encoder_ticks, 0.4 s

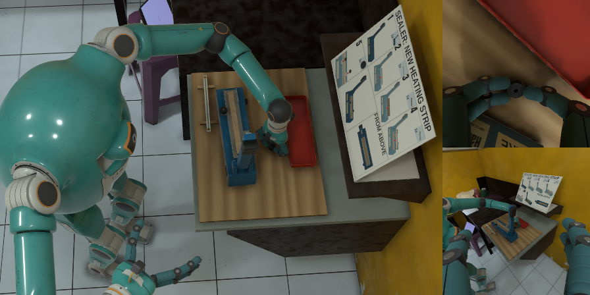R joints 51 72 20 97 131 -87 66, 412 -277 547, 24 93 -30, 97 -26 -4, 126, tips 0 -75 146, 12 74 147, -12 74 147. L joints 60 55 -52 83 -109 83 7, 517 298 20, 0 0 -100, 88 -48 0, 17, tips 0 18 129, 12 -16 131, -12 -16 131. Torso joints 463. Base. Camera 634 -633 1816, -14 43 -89, 94 34 2
2632,2864,2281,3156,3542,1054,2795,126,0,-75,146,12,74,147,-12,74,147,2733,2679,1452,2988,804,2991,2128,17,0,18,129,12,-16,131,-12,-16,131,463,0,0,2048

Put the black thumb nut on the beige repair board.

2632,2864,2282,3156,3542,1054,2795,126,0,-75,146,12,74,147,-12,74,147,2738,2689,1456,3003,811,3002,2125,23,0,22,129,12,-20,131,-12,-20,131,463,0,0,2048
